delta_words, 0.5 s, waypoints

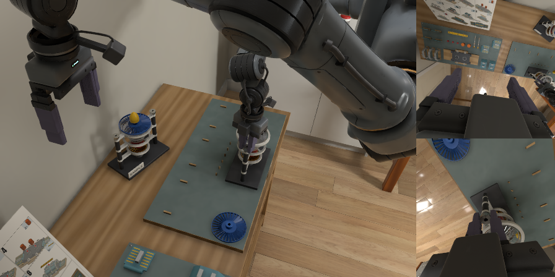R 147 847 885, 0 100 0, -80 0 60, 20. L -210 417 499, 0 100 0, 32 0 95, 94. Base. Camera 1042, 2 68 73, 100 -3 0

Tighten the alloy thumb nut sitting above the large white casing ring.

R right 0 cw 50 open 10 L right 0 B500500500
